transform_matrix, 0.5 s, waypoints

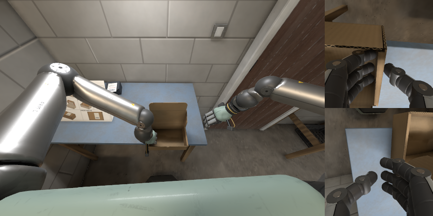R 427 -287 160, 5 38 -92, -2 93 38, 4, tips 0 -11 144, 23 11 146, 0 11 146, -23 11 146. L 392 63 61, 25 0 -97, 5 100 2, 13, tips 0 16 145, 23 -13 147, 0 -15 146, -23 -14 147. Base. Head -3 52. Camera 130 -6 706, 61 -3 -79, -5 -100 0
right matrix: -0.999 -0.024 0.048 0.427 -0.004 0.925 0.379 -0.287 -0.053 0.378 -0.924 0.160; gripper: 0.004; thumb: 0.000 -0.011 0.144; index: 0.023 0.011 0.146; middle: 0.000 0.011 0.146; ring: -0.023 0.011 0.146
left matrix: -0.966 0.054 0.254 0.392 0.056 0.998 0.004 0.063 -0.253 0.018 -0.967 0.061; gripper: 0.013; thumb: 0.000 0.016 0.145; index: 0.023 -0.013 0.147; middle: 0.000 -0.015 0.146; ring: -0.023 -0.014 0.147
base: 0.000 0.000 0.000
head: -0.054 0.906

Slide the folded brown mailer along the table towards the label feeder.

right gripper: 0.008; thumb: 0.000 -0.014 0.145; index: 0.023 0.012 0.147; middle: 0.000 0.012 0.147; ring: -0.023 0.012 0.147
left matrix: -0.966 0.054 0.254 0.392 0.057 0.998 0.004 0.064 -0.253 0.018 -0.967 0.060; gripper: 0.000; thumb: 0.000 0.014 0.145; index: 0.023 -0.011 0.146; middle: 0.000 -0.006 0.147; ring: -0.023 -0.009 0.146
head: -0.057 0.904
